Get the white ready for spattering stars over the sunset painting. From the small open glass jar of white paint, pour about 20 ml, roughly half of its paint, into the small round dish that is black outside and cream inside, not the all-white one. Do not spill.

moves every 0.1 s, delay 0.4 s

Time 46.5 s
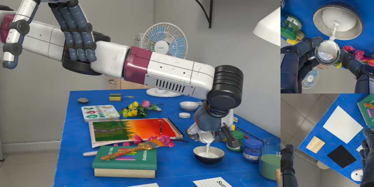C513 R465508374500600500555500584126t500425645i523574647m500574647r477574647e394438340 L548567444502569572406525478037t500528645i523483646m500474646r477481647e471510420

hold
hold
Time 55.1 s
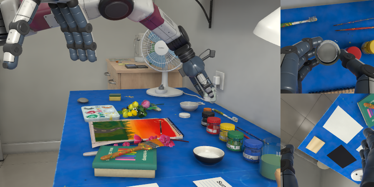C513 R465508374500600500555500584126t500425645i523574647m500574647r477574647e394439340 L566553521554584503504501400037t500528645i523483646m500473646r477481647e483475464

L507512529500481499500
L507517528500482499500
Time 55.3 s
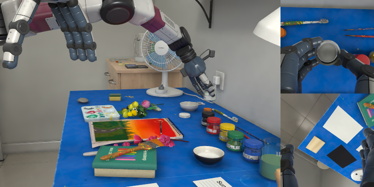C513 R465508374500600500555500584126t500425645i523574647m500574647r477574647e394439340 L568554528554584510518500402037t500528645i523483646m500473646r477481647e484478467

L507526525501483499500
L506533521501485499500
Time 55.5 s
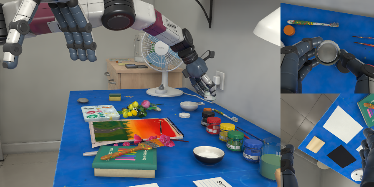C513 R465508374500600500555500584126t500425645i523574647m500574647r477574647e394439340 L569555534552584517531500405037t500528645i523483646m500473646r477481647e485483470

L504535513500490499500
L501531506500495499500
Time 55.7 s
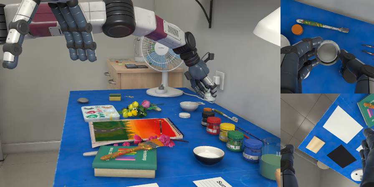C513 R465508374500600500555500584126t500425645i523574647m500574647r477574647e394439340 L571558540550583524544500410037t500528645i523483646m500473646r477481647e485488474

L500522501
L500514500
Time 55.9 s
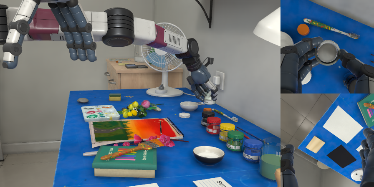C513 R465508374500600500555500584126t500425645i523574647m500574647r477574647e394439340 L572564546547583530554500416037t500528645i523483646m500473646r477481647e485496478

L500508500
L500504500
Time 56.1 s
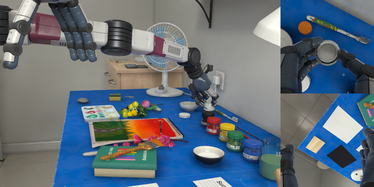C513 R465508374500600500555500584126t500425645i523574647m500574647r477574647e394439340 L573572548545583533559500419037t500528645i523483646m500473646r477481647e483504484

hold
L500501500
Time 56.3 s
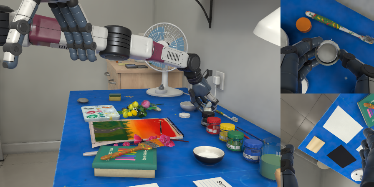C513 R465508374500600500555500584126t500425645i523574647m500574647r477574647e394439340 L573576548545583534560500420037t500528645i523483646m500473646r477481647e482508486

hold
hold
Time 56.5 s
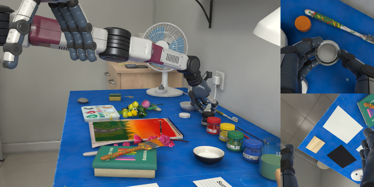C513 R465508374500600500555500584126t500425645i523574647m500574647r477574647e394439340 L573577548545583534560500420037t500528645i523483646m500473646r477480647e481509487

hold
hold
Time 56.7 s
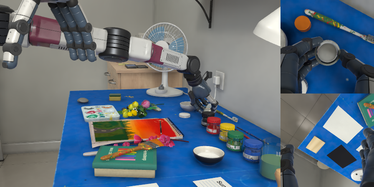C513 R465508374500600500555500584126t500425645i523574647m500574647r477574647e394439340 L573577548545583534560500420037t500528645i523483646m500473646r477480647e481510487

hold
hold
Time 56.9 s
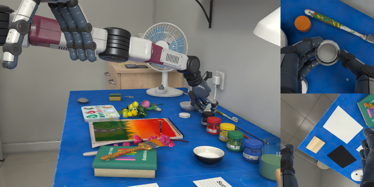C513 R465508374500600500555500584126t500425645i523574647m500574647r477574647e394439340 L573577548545583534560500420037t500528645i523483646m500473646r477481647e481510488

Lt500489497m500506499
Lt500495499i500503499m500503499r500503499
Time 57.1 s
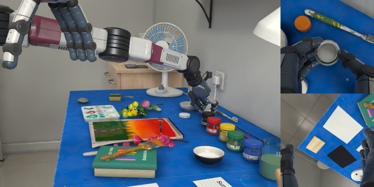C513 R465508374500600500555500584126t500425645i523574647m500574647r477574647e394439340 L573577548545583534560500420037t500528645i523483646m500473646r477481647e481510488

Lt500501500i500499500m500499500r500499500
Lt500502500i500498500m500498500r500498500
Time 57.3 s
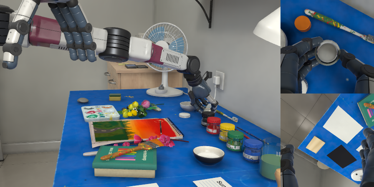C513 R465508374500600500555500584126t500425645i523574647m500574647r477574647e394439340 L573577548545583534560500420037t500528645i523483646m500473646r477481647e481510488

Lt500503500i500497500m500497500r500497500
Lt500504500i500496500m500496500r500496500
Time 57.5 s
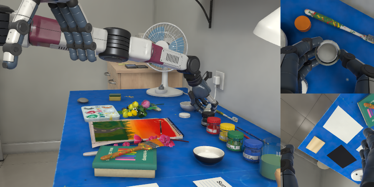C513 R465508374500600500555500584126t500425645i523574647m500574647r477574647e394439340 L573577548545583534560500420037t500528645i523483646m500473646r477481647e481510488

Lt500510500i500486500m500491500r500485500
Lt500510500i500481500m500491500r500485500
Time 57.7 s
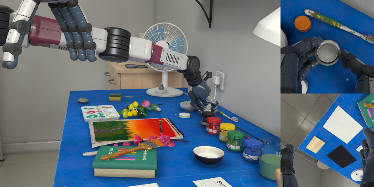C513 R465508374500600500555500584126t500425645i523574647m500574647r477574647e394439340 L573577548545583534560500420039t500529645i523482646m500473646r477480647e481510488

L500500500t500506500i500485500m500494500
Li500492500
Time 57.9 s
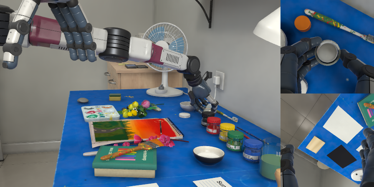C513 R465508374500600500555500584126t500425645i523574647m500574647r477574647e394439340 L573577548545583534560500420041t500530645i523481646m500472646r477478647e481510488

hold
L500496500
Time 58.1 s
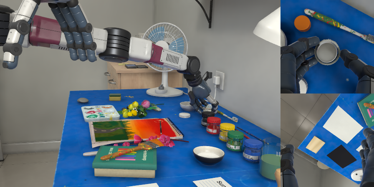C513 R465508374500600500555500584126t500425645i523574647m500574647r477574647e394439340 L573577548545583533560500420051t500535645i523474647m500466646r477471647e481510488

L500491500
L500483499
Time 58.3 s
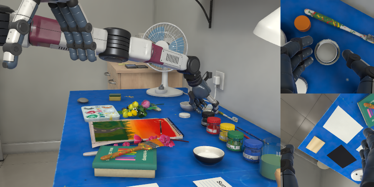C513 R465508374500600500555500584126t500425645i523574647m500574647r477574647e394439340 L573577548545583533560500420059t500539645i523464646m500463646r477464647e481510488

L500476500e504486490
L498468499e506479484
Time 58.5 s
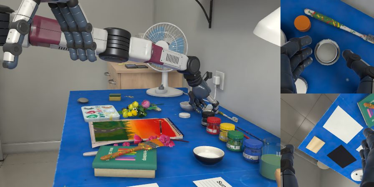C513 R465508374500600500555500584126t500425645i523574647m500574647r477574647e394439340 L573577548545583533560500420059t500539645i523463647m500463646r477463647e481510488

L495462497e507471479
L489459493e507465471
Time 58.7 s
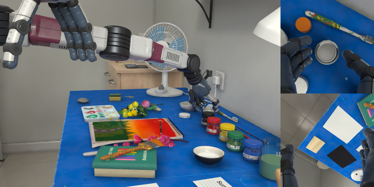C513 R465508374500600500555500584126t500425645i523574647m500574647r477574647e394439340 L573575548545583533559500420059t500539645i523463647m500463646r477463647e482508487

L483461491
L478467488
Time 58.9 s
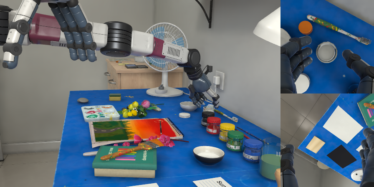C513 R465508374500600500555500584126t500425645i523574647m500574647r477574647e394438340 L573571548545583533560500420059t500539645i523463647m500463646r477463647e483505484

L475472486
L475479486
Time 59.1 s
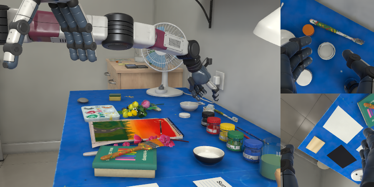C513 R465508374500600500555500584126t500425645i523574647m500574647r477574647e394439340 L571561547545583533559500420059t500539645i523463647m500463646r477463647e484499480

L478485488
L484491491
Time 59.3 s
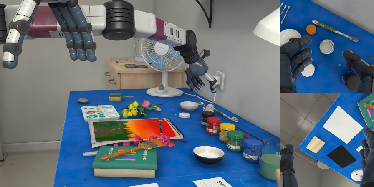C513 R465508374500600500555500584126t500425645i523574647m500574647r477574647e394438340 L567553545546582533559499420059t500539645i523463647m500463646r477463647e485491473

L490495494e498494488
L495498497
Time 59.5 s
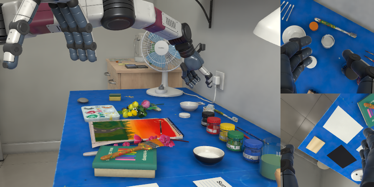C513 R465508374500600500555500584126t500425645i523574647m500574647r477574647e394439340 L562547542546582533559499419059t500539645i523463647m500463646r477463647e485483466

L498500499
hold
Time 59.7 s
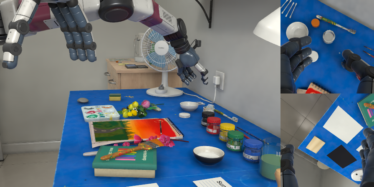C513 R465508374500600500555500584126t500425645i523574647m500574647r477574647e394439340 L558544540546582533559500420059t500539645i523463647m500463646r477463647e484477461

hold
hold
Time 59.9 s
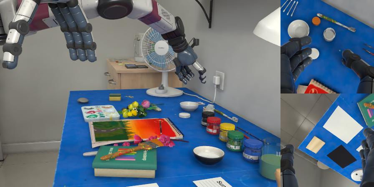C513 R465508374500600500555500584126t500425645i523574647m500574647r477574647e394439340 L556544539546582533559500420059t500539645i523463647m500463646r477463647e483475458

hold
hold
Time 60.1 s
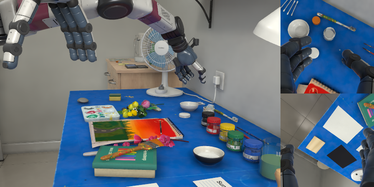C513 R465508374500600500555500584126t500425645i523574647m500574647r477574647e394439340 L556544539545583533559500420059t500539645i523463647m500463646r477463647e483476458

hold
hold
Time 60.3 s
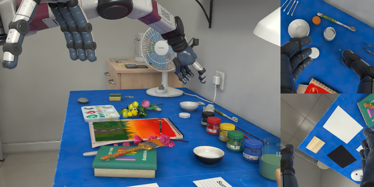C513 R465508374500600500555500584126t500425645i523574647m500574647r477574647e394438340 L556544539545583533560500420059t500539645i523463647m500463646r477463647e483476458

hold
hold
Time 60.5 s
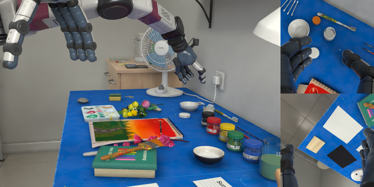C513 R465508374500600500555500584126t500425645i523574647m500574647r477574647e394438340 L556544539545583533560500420059t500539645i523463647m500463646r477463647e483476458

hold
hold
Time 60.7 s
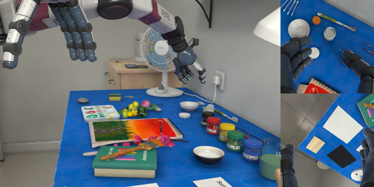C513 R465508374500600500555500584126t500425645i523574647m500574647r477574647e394438340 L556544539545583533560500420059t500539645i523463647m500463646r477463647e483476458

hold
hold
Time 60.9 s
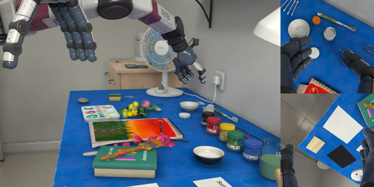C513 R465508374500600500555500584126t500425645i523574647m500574647r477574647e394438340 L556544539545583533560500420059t500539645i523463647m500463646r477463647e483476458

hold
hold
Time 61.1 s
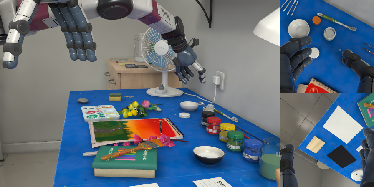C513 R465508374500600500555500584126t500425645i523574647m500574647r477574647e394438340 L556544539545583533560500420059t500539645i523463647m500463646r477463647e483476458

hold
hold
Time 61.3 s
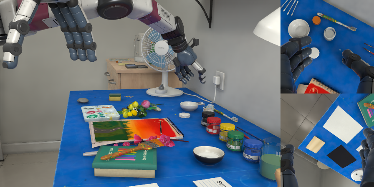C513 R465508374500600500555500584126t500425645i523574647m500574647r477574647e394438340 L556544539545583533560500420059t500539645i523463647m500463646r477463647e483476458

hold
hold
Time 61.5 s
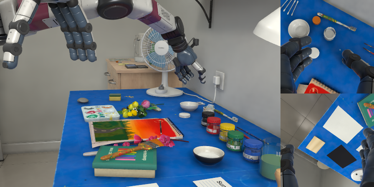C513 R465508374500600500555500584126t500425645i523574647m500574647r477574647e394438340 L556544539545583533560500420059t500539645i523463647m500463646r477463647e483476458

done
